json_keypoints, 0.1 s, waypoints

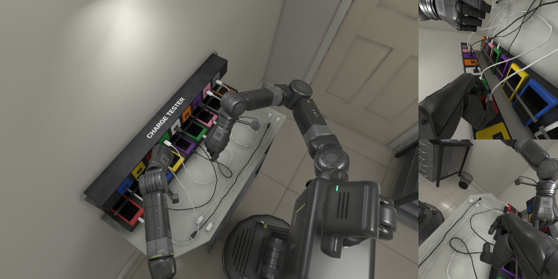R 394 -211 163, 0 0 -100, 24 97 0, 11, tips 17 28 107, 17 65 108, 6 43 74, -10 41 66, -22 40 59. L 610 -102 185, 66 -18 -73, 29 96 3, 4, tips 19 -33 107, 18 -60 108, 6 -45 63, -10 -43 56, -22 -42 51. Base. Camera 280 191 1049, 17 -44 -88, -94 -34 -1
{"right": {"points": [394.3, -210.9, 283.0, 390.1, -226.0, 163.0, 397.4, -196.2, 162.9], "thumb": [17.2, 28.4, 106.7], "index": [17.4, 65.0, 107.8], "middle": [6.5, 43.2, 73.9], "ring": [-10.0, 40.6, 65.6], "little": [-21.5, 39.6, 59.2]}, "left": {"points": [530.9, -80.2, 272.7, 613.6, -90.3, 185.4, 606.7, -113.1, 184.8], "thumb": [19.2, -33.2, 106.6], "index": [18.1, -59.6, 108.1], "middle": [6.5, -44.6, 62.7], "ring": [-9.9, -43.2, 56.1], "little": [-22.3, -41.7, 50.6]}, "base": [0.0, 0.0, 0.000]}

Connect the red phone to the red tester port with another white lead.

{"right": {"points": [394.6, -211.2, 282.9, 390.2, -226.2, 162.9, 397.8, -195.6, 162.9], "thumb": [17.2, 28.5, 106.7], "index": [17.2, 64.8, 107.8], "middle": [6.4, 43.2, 73.3], "ring": [-10.1, 40.6, 64.0], "little": [-21.3, 39.5, 58.5]}, "left": {"points": [534.8, -80.7, 272.3, 617.1, -92.2, 185.1, 611.4, -111.4, 184.6], "thumb": [21.3, -60.2, 87.6], "index": [24.1, -34.6, 89.1], "middle": [6.5, -44.6, 62.6], "ring": [-10.0, -43.3, 56.0], "little": [-21.1, -41.1, 51.0]}, "base": [-0.2, -0.1, 0.000]}
